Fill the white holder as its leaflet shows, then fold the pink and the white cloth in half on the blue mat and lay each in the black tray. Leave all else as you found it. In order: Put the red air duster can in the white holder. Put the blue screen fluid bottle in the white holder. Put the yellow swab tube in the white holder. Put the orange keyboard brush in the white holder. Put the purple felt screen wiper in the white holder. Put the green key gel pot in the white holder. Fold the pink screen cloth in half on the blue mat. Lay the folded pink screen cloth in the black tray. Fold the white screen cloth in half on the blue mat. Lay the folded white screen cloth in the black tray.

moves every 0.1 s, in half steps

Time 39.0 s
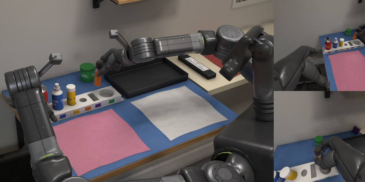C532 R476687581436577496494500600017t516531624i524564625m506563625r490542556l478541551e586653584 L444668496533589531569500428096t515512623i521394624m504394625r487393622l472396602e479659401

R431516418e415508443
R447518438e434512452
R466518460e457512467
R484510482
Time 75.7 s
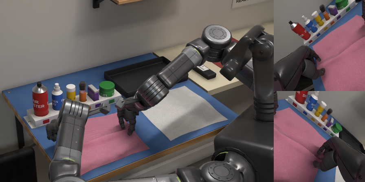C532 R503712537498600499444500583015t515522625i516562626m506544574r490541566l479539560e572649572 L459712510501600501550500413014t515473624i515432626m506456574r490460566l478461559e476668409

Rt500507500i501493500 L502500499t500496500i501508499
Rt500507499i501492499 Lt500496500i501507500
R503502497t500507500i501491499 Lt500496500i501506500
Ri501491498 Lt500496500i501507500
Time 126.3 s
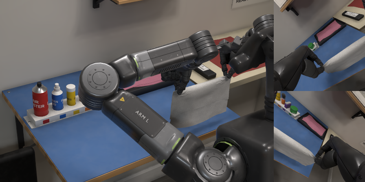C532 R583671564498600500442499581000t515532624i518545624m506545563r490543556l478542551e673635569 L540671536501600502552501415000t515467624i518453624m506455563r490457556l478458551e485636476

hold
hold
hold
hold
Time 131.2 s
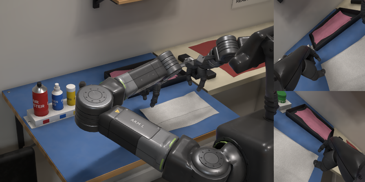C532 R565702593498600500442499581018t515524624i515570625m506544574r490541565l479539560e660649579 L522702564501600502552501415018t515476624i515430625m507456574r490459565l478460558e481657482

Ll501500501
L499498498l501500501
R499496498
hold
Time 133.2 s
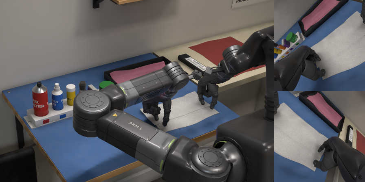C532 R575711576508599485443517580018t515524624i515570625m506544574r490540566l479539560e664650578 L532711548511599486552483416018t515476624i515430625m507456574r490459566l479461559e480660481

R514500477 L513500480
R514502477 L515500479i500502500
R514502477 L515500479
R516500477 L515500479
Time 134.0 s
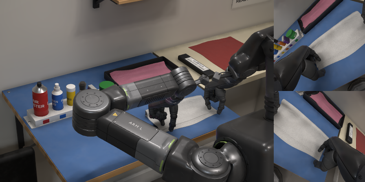C532 R581711569508599486443516580018t515524624i515571626m506544574r490540566l479539560e668650577 L537711541510599487551483416018t515476624i515430625m507456574r490459566l479461559e480659480

R515498479i500497500 L513498482i500502500
R510480485 L509478487i500502501
R502458493 L503458495
R495446506501500502500 L495446506502500501500
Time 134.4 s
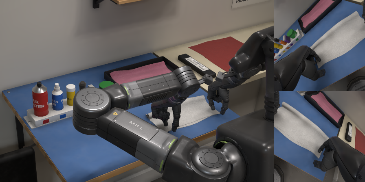C532 R582708566508599485443517580017t515524624i515568626m506544574r490540566l479539560e669649576 L539707539511598486551483416017t515476624i515432626m507456574r490459566l479461559e480657480

R488450516503500503500i500501500 L488450516504500501500i500499499
R475466534506500505500 L478466533507500504500
R462480550510500507500e480492504 L466482549510500505500
R452490564511502509500e475496507 L458492562514498506500
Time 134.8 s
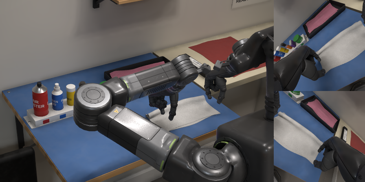C532 R578701573505599488442512581017t515524624i515569626m506544574r490540566l479539560e667647576 L535701545508599490552488415018t515476624i515431625m507456574r490459566l479461559e481654480

R450494566513502511500 L456494565514498506500
R458496556511502509500 L462496555514498506500e501500502
R469496544509500508500 L472496541510500505500e501502504
R484496523506500505500 L486496523507500504500e501502502
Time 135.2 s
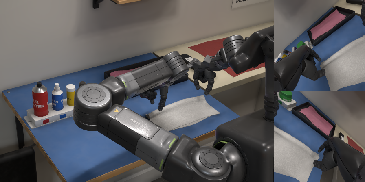C532 R569700585499600495442504582017t515524624i515569626m506544574r490540566l479539560e663647577 L527700557505600499553497415018t515476624i515431625m507456574r490459566l479461559e481655481

R494496508 L496498507
hold
hold
hold
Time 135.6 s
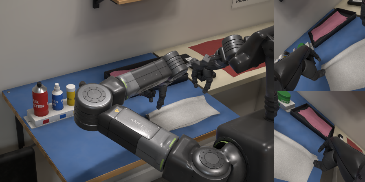C532 R568700586498600497442502582017t515524624i515569626m506544574r490540566l479539560e663647578 L526700558504600500553498415018t515476624i515431625m507456574r490459566l479461559e481655481

R496510501498502501500t500495500i500506500 L499510502499498496500t500505500i500494500
R492524502494502502500t500494500 L497522505500498494500
R489536505492502502500 L496536509500496492500
R487540506492502502500 L495538510500496492500t500502500
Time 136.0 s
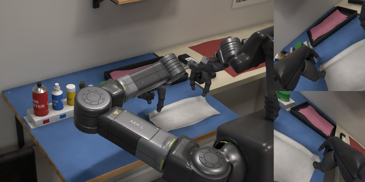C532 R567704587497600493443504582025t515519624i515575626m506544574r490540566l479539560e662650578 L526704560507600500554496416025t515481624i515425625m507456574r490459566l479461559e481658481

R490536503494502502500 L498536507
R494530500 L499528502499498496500
R498522499 L500522500
R499516498 L499516498
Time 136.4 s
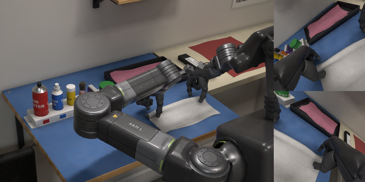C532 R566711588497600491444506583026t515518624i515575626m506544574r490540566l479539560e660653580 L526711561510599499555494417026t515481624i515425625m507456574r490459566l479461559e480662482

R501508498 L499510498
hold
hold
hold
Rt500505500i500495500 L501500498t500495500i500504500
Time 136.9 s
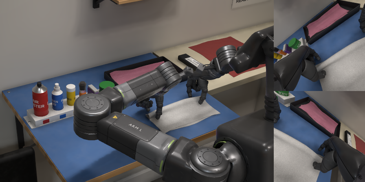C532 R566712588496600491444505583026t515518624i515575626m506544574r490540566l479539560e660653580 L526712561510599499555494417026t515481624i515425625m507456574r490459566l479461559e480663482

R501500498 L503500495
R503500495t500505500i500494500 Lt500495500
R506500492t500504500i500493499 L504500493t500496500i500504500
R505500490t500503500i500493499 L504500491t500497500i500505500
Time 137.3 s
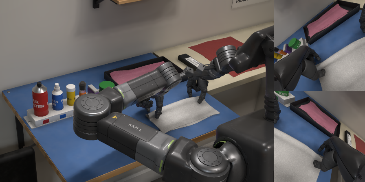C532 R566712587496600491444505583019t515524624i515572626m506544574r490540566l479539560e661654580 L526712561510599500555494417020t515476624i515426625m507456574r490459566l479461559e480663482

R506500492t500503500i500493499 L505500490t500497500
R504500493t500503500i500495500 Lt500497500i500505500
R504500493t500503500 L504500493t500497500i500506500
R504500493t500504500i500495500e498492499 L506500492t500497500
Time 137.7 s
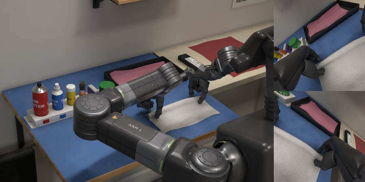C532 R567712586496600491444505583014t515527624i515568626m506544574r490540566l479539560e661654579 L526712560510599500555494417015t515472624i515429626m507456574r490459566l479461559e480663481

R504500493t500504500i501493500e499494498 L505500490t499497500i500507499e500494500
R504500493t500504500 Lt499497500i500507499
R504500493t500503500i501492499 L504500493t500497500i501507500
R504500493t500503500i501492499 L504500493t500497500
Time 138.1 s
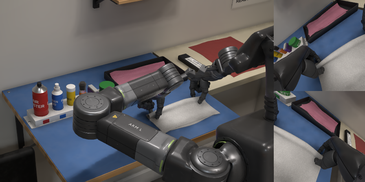C532 R567712585496600491444505583006t515532624i516563626m506544574r490540566l479539560e661653579 L527712559510599499555494417008t515468624i515435626m507456574r490459566l479461559e480662481

R504500493t500503500 L504500493t500497500i501506500
Rt499504500i500495500 Lt500497500i501508499
Ri500495500 Lt500496500i501508499
Rt500504500i501494500 L503500497i500507499
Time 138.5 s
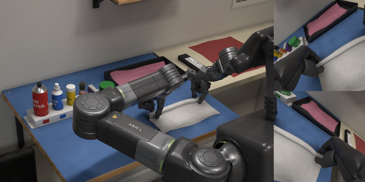C532 R568712585496600491444505583000t515536624i516558626m506544574r490540566l479539560e662653579 L527712558510599499555494417001t515465624i516441626m507456574r490459566l479461559e480662481

Rt500504500i501493499 Lt500496500i500506500
Rt500504500i501492498 Lt500496500i501505500
Rt500505500i501492498 Lt500495500i501506499
Rt500506500 Lt500494499i500503499
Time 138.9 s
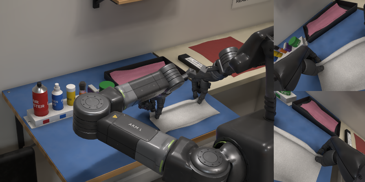C532 R568712585497600491444506583000t515538625i516554626m506544574r490540566l479539560e662653579 L528712558510599499555494417000t515463625i516444626m507456574r490459566l479461559e480662481

R499498498500502500500t500507499i500498499 Lt500492499
Rt501506498i501494498 Lt501495499i501505499
Rt501511496i502489496m500500498r500500499l500500498 Lt501491497i502510497m500500499r500500498l500500499
Rt502516494i503484494m500500497r500500497l501500497 Lt502486495i503516495m500500497r500500497l500500497
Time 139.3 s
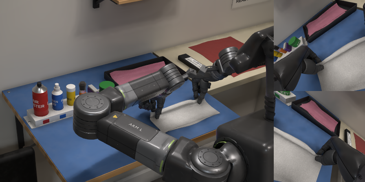C532 R568712585496600491445506583000t515538625i517552626m506544574r490540566l479539559e662653579 L528712558510599499555494417000t515461625i516445626m507456574r490459566l479461559e480662481

Rt502518494i503484494m500500497 Lt501484494i502517494
Rt502519494i502484494m500500497r500500497l501501497 Li502516494m500500497r500500497l501500498
Rm500500497r500500497 Li503516494m500500497r500500497l501499498
Rt501519494m500500497r500500497l500500498 Lm500500497l501499498
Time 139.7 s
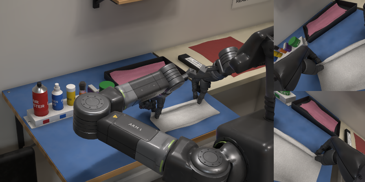C532 R568712585496600491445506583000t515539626i524549625m506544570r490540562l479540556e662653579 L528712558510599499555494417000t515461625i516446626m507456570r490459562l479460556e480662481

Rm500500497r500500497l500500498 Lm500500497r500500497l500500498
Rt502519494m500500497l500500498 Lt501483494m500500497l500500498
Rm500500497r500501497l500501498 Lm500500497r500499497l500500498
Rt503520494i496486494m500500497l500501498 Lt501482494i502517494m500500497r500499497l500499498
